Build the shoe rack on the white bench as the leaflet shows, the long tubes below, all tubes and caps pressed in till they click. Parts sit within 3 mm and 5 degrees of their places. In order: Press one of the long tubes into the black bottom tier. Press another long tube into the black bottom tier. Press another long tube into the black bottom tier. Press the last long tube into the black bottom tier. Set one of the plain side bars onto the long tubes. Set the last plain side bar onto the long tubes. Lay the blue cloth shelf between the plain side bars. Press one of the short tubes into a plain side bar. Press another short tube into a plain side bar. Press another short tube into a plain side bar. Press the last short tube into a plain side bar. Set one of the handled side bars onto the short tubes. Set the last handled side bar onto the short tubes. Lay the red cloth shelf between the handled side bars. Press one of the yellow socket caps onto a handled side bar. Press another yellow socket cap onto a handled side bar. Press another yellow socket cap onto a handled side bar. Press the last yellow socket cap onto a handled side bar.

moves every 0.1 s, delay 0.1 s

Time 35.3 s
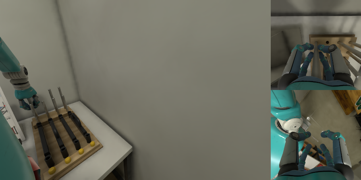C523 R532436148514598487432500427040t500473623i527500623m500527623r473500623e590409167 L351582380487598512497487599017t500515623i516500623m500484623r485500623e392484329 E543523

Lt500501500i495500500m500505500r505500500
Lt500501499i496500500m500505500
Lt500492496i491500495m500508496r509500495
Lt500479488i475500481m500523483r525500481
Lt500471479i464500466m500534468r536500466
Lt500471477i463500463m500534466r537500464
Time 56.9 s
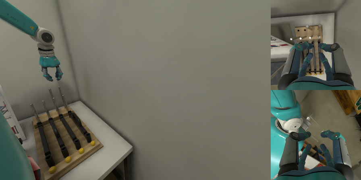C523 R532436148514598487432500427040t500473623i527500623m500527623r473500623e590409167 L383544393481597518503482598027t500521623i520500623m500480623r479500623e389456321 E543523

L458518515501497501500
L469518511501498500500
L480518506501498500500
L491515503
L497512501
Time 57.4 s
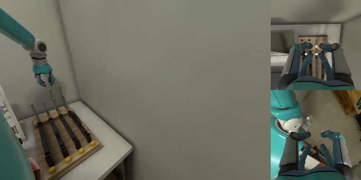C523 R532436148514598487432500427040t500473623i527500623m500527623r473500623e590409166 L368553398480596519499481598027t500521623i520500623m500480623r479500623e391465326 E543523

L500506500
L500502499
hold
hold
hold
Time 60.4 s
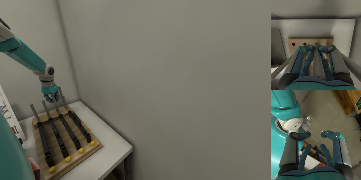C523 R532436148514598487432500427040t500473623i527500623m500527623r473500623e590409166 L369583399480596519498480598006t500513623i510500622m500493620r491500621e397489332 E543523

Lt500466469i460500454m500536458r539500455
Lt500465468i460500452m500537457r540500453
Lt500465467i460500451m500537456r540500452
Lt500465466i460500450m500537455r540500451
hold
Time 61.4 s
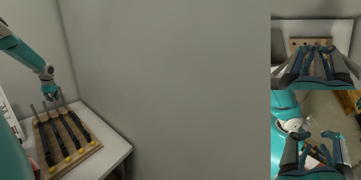C523 R532436148514598487432500427040t500473623i527500623m500527623r473500623e590409166 L369578399480596519498480598005t500512622i509500621m500493620r491500621e396484332 E543523

L500463499500493501500
L501457499500488500500
L501455498500484500500
L501456496500482500500
L501456494500482500500t500464465m500538455
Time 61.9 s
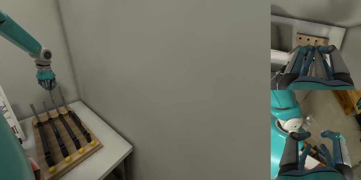C523 R532435148514598487432500427040t500473623i527500623m500527623r473500623e590409167 L369559398476596515478480596005t500512622i509500621m500493620r491500621e394470330 E543523

L501456492500483500500
L501457488500483500500
L502458484500482499500
L502461480499482499500
L503465475499482500500
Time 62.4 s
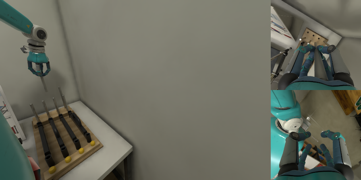C523 R532435148514598487432500427040t500473623i527500623m500527623r473500623e590409167 L370536391473596506448480583005t500512622i509500621m500493620r491500621e390457322 E543523

L503470470500482500500
L504477465500483499500
L503485465500484499500
L503493469499487499500
L502498479499491499500t500464464m500538456
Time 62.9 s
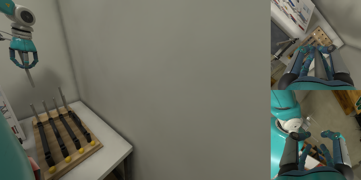C523 R532435148514598487432500427040t500473623i527500623m500527623r473500623e590409167 L372523373473596497424481562005t500512622i509500621m500493620r491500621e384446309 E543523

L501500491
hold
hold
Lt500463463i459501447r540501449
hold
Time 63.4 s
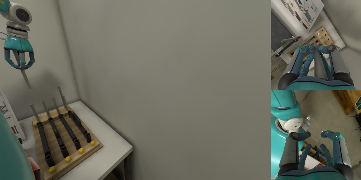C523 R532435148514598487432500427040t500473623i527500623m500527623r473500623e590409167 L372524369474596495421482558005t500512622i509500621m500493620r491500621e384444306 E543523

hold
B496500500
B488500500
B480500499
B473500499
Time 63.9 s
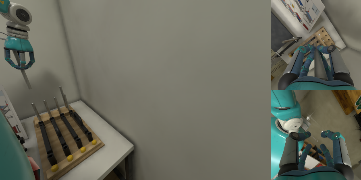C523 R532435148514598486432500427040t500473623i527500623m500527623r473500623e590409166 L372524369474596494421482558005t500512622i509500621m500493620r491500621e383444305 E543523

B465500498
B457500498
B451500497
B446500496
B440500496
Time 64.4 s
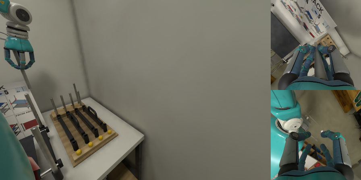C523 R532435148514598487432500427040t500473623i527500623m500527623r473500623e590409166 L372524369474596494421482558005t500512622i509500621m500493620r491500621e383444305 E543523

B436500496
Lt500463462i459501447m500538457r540501449 B433500496
B431500496
B430500496
B431500497
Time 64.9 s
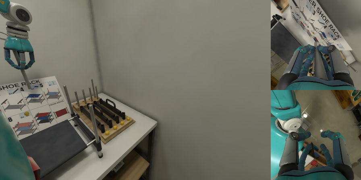C523 R532435148514598487432500427040t500473623i527500623m500527623r473500623e590409167 L372524370474596495421482558005t500512622i509500621m500493620r491500621e384444306 E543523

B430500497
B432500496
B437500496
B441500496
B445500497
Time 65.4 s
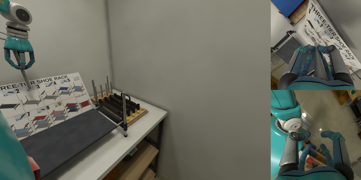C523 R532436148514598487432500427040t500473623i527500623m500527623r473500623e593409170 L372524370474597495421482558005t500512622i509500621m500493620r491500621e386444309 E543523

B451501497
B458501497
B465501500
B472501501
Lt500463461i459501447m500538458r541501449 B480501501
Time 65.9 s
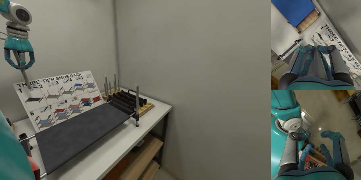C523 R532435148514598487432500427040t500473623i527500623m500527623r473500623e591409167 L372524370474597495421482558005t500512622i509500621m500493620r491500621e384444306 E543523

B489501501
hold
Lt500463460i459501445r541501448
hold
hold
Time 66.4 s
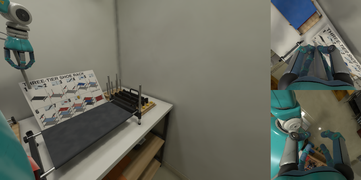C523 R532435148514598487432500427040t500473623i527500623m500527623r473500623e590409166 L372524369474596495421482558005t500512622i509500621m500493620r491500621e383444305 E543523

hold
L502507492500498500500 B500500500
L506516485500496500500
L509525475500493500500
L511530468501491500500
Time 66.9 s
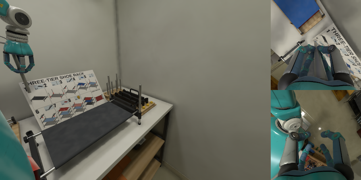C523 R532435148514598487432500427040t500473623i527500623m500527623r473500623e590409167 L375530363475596493417482553005t500512622i509500621m500493620r491500621e383443304 E543523

L513531462500491501500
L515529461500491500500
L516529461500491500500
L515528463500491500500
L512527471500492500500e500505505
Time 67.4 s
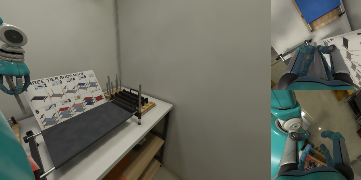C523 R532435148514598487432500427040t500473623i527500623m500527623r473500623e590409167 L382546344475596490410481540005t500512622i509500621m500493620r491500621e384440303 E543523

L507525481500493500500e499510509
L504519491500496500500
L501513497500498500500i459501445m501537459r541501448
L500507500
L500502500
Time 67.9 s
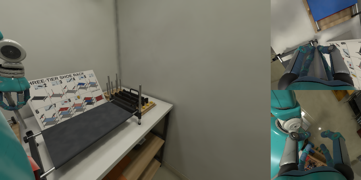C523 R532435148514598487432500427040t500473623i527500623m500527623r473500623e590409167 L384557337476596488407481532005t500512622i509500621m500493620r491500621e384444307 E543523

L500500500
hold
hold
L500502500501500502500
L501506500502500503500t500462460i459501445m501537460r541501448
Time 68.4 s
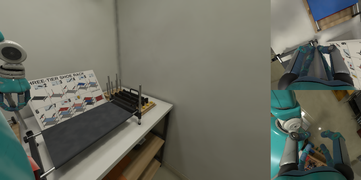C523 R532435148514598487432500427040t500473623i527500623m500527623r473500623e590409167 L384558337475596488407480532005t500512622i509500621m500493620r491500621e384445308 E543523

L502508500502500501500i459501445m501537460r541501448
L501507500t500462459i459501444m501537460r541501447
L500506500i459501444m501537460r541501447
L500507500i459501444m501537460r541501447
L500506500i459501444m501537460r541501447
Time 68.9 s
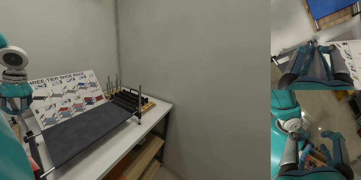C523 R532435148514598487432500427040t500473623i527500623m500527623r473500623e590409167 L385563338473596490408478531005t500512622i509500621m500493620r491500621e385448311 E543523

L499504500i459501445m501537461r541501448
Li459501445m501537461r541501448
Li459501445m501537461r541501448
Li459501445m501537461r541501448
Li459501444m501537461r541501448
L500500500i459501444m501537461r541501448
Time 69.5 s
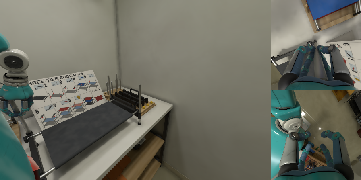C523 R532435148514598487432500427040t500473623i527500623m500527623r473500623e590409167 L385564338474596490408478531005t500512622i509500621m500493620r491500621e385448312 E543523

L500504500i459501444m501537461r541501447
L500508499i459501444m501537461r541501447
L500510499i459501444m501537461r541501447
L499510500i459501444r541501447
L499510500i459501444m501537462r541501448
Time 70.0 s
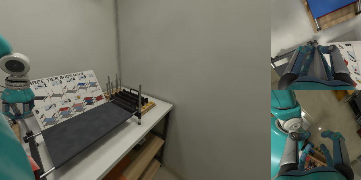C523 R532435148514598487432500427040t500473623i527500623m500527623r473500623e590409167 L385567338473596490408478531005t500512622i509500621m500493620r491500621e386451314 E543523

L499513499i459501444m501537462r541501448
L499513499t500463465i459500447m500539449r541500447
hold
hold
hold
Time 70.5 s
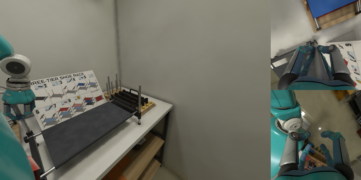C523 R532436148514598487432500427040t500473623i527500623m500527623r473500623e590409167 L385568338473596491408477531005t500513622i509500621m500494620r491500621e385452316 E543523

L498507500t500469476i464500463m500534465r536500463
L498501500t500488494i484500491m500514491r516500491
L498497500t500501500i500500501m500499500r499500500
L498494500t500502500i501500500m500498500r498500500
Lt500503499i502500499m500497499r497500499
L500496499t500503499i503500499m500497499r497500499
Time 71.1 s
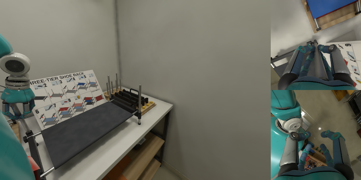C523 R532435148514598487432500427040t500473623i527500623m500527623r473500623e590409166 L385567338473596490408477531010t500515623i511500623m500491621r488500622e386450314 E543523

Lt500505500i508500500m500491501r493500500
Lt500503501i508500501m500491503r492500501
L500498500t500502501m500492503r494500502
L500493500
L500485500i502500501m500497501
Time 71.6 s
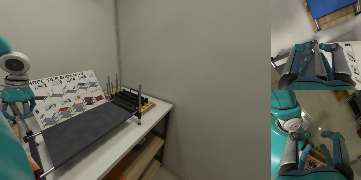C523 R532435148514598487432500427040t500473623i527500623m500527623r473500623e590409167 L385566338473596490408478531024t500520623i519500622m500482622r480500622e386450313 E543523

L500475500
L500466500
L500457500e496478472
L500454502e496479469
L499464510501499499500e498488480
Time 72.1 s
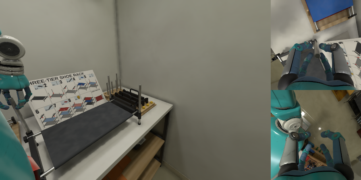C523 R532435148514598487432500427040t500473623i527500623m500527623r473500623e590409167 L385549338474596490408478531027t500520623i521500623m500480623r479500623e384439300 E543523

L498479522502497499500e499499496
L497491536503495498500e499509510
L497497546504494496500
L497500551505494496500
L496502551506494497500
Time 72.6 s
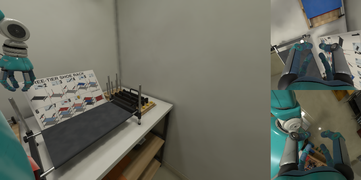C523 R532435148514598487432500427040t500473623i527500623m500527623r473500623e590409167 L384541355479597493405481523027t500520623i521500623m500480623r479500623e384443305 E543523

L496503550506494497500
L496504548505494497500
L497504541505495498500
L498503531504496499500
L498500517
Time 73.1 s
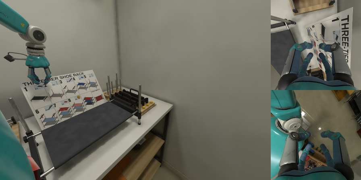C523 R532435148514598487432500427040t500473623i527500623m500527623r473500623e590409166 L382543379484599500402484512027t500520623i521500623m500480623r479500623e387452317 E543523

L499499505501499500500
hold
hold
hold
hold
B502500500
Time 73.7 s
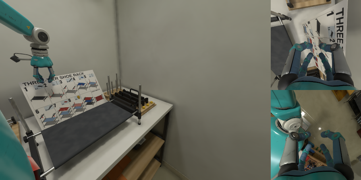C523 R532435148514598487432500427040t500473623i527500623m500527623r473500623e590409167 L382543383484599501402484509027t500520623i521500623m500480623r479500623e388455319 E543523

B507500500
B514500501
B521500501
B529500502
B536500503
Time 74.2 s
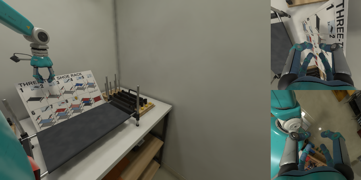C523 R532435148514598487432500427040t500473623i527500623m500527623r473500623e592409168 L382543383484599502402484509027t500520623i521500623m500480623r479500623e390455321 E543523

B543500504
B549500504
B554500504
B559500504
B563500504
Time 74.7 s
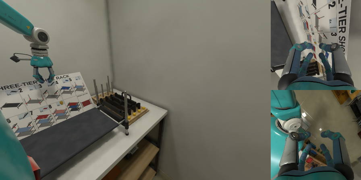C523 R532435148514598487432500427040t500473623i527500623m500527623r473500623e593409170 L382543383484599502402484509027t500520623i521500623m500480623r479500623e391455322 E543523

B565500505
B568501505
B570501504
B571501501
B571501501
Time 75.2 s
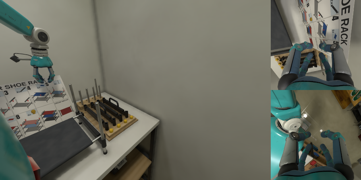C523 R532435148514598487432500427040t500473623i527500623m500527623r473500623e590409167 L382543383484599501402484509027t500520623i521500623m500480623r479500623e388455319 E543523

B570501502
B568501501
B565501501
B562501500
B558501500
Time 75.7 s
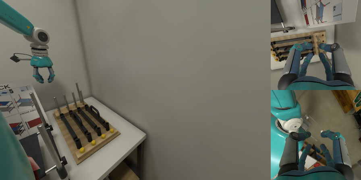C523 R532435148514598487432500427040t500473623i527500623m500527623r473500623e592409169 L382543383484599501402484509027t500520623i521500623m500480623r479500623e390455321 E543523

B552501500
B547501500
B542501499
B534501499
B527501498
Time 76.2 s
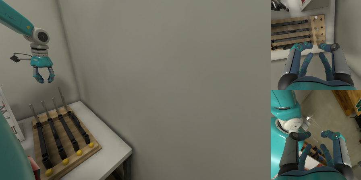C523 R532435148514598487432500427040t500473623i527500623m500527623r473500623e590409166 L382543383484599501402484509027t500520623i521500623m500480623r479500623e388455319 E543523

B520501497
B512501496
B505501496
hold
hold
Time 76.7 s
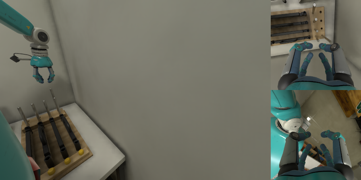C523 R532435148514598487432500427040t500473623i527500623m500527623r473500623e590409166 L382543383484599501402484509027t500520623i521500623m500480623r479500623e388455319 E543523

hold
hold
hold
hold
hold
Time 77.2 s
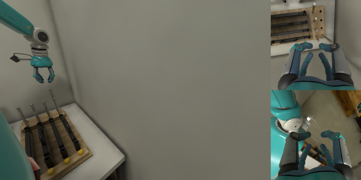C523 R532435148514598487432500427040t500473623i527500623m500527623r473500623e590409166 L382543383484599501402484509027t500520623i521500623m500480623r479500623e388455319 E543523

hold
L493502507503499500500
L485505516506497501500
L478509525509496501500
L474513530510495501500
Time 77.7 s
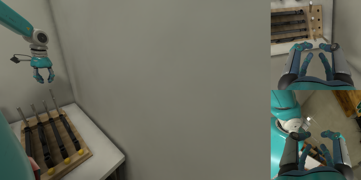C523 R532435148514598487432500427040t500473623i527500623m500527623r473500623e590409167 L378545388484598507402483505027t500520623i521500623m500480623r479500623e389458322 E543523

L479517524509496502500
L488519515507497502500
L494516506505498501500
L498513501503499501500
L500507500
